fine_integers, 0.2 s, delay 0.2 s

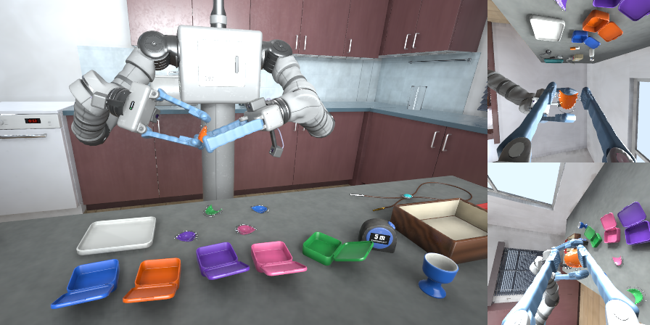R 605 -146 257, 51 83 -23, 22 -39 -90, 37. L 603 -127 230, 20 -93 -30, 97 16 17, 54. Camera 1125 -194 366, -91 26 -33, 26 96 3
60486,-14575,25741,-18520,1400,-6679,3730,60305,-12729,23034,13597,14039,-7977,5373

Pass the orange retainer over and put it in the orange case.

60506,-14937,25807,-18535,1384,-6692,3154,60260,-12241,22874,13588,14035,-7985,6984
